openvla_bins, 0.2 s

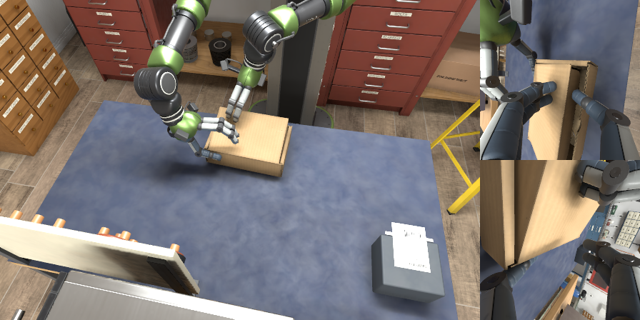R -41 -35 841, 84 44 32, 54 -57 -62, 69, tips 0 -43 146, 12 43 147, -12 43 147. L -16 -127 892, -37 86 35, 19 -30 93, 25, tips 0 27 145, 12 -13 145, -12 -18 145. Base. Camera 764, -4 -56 -83

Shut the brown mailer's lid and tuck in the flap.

128 128 128 128 128 128 134 128 127 128 128 128 128 128 128 128 128 126 128 143 131 125 29 128 130 128 128 126 128 128 125 127 128 128 128
